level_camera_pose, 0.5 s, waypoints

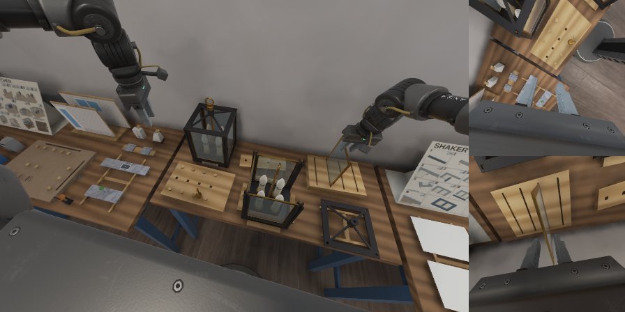R 465 546 469, 4 98 20, -98 0 20, 28. L -280 374 451, 0 100 0, 10 0 -99, 38. Base. Head 14 52. Camera 769, 0 79 62, 100 0 0
R616636367504598520402500520028 L430594363500600500510500401038 B500500500 E500500

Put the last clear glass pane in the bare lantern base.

R616644367504598520402500520028 L430594363500600500510500400038 E499500
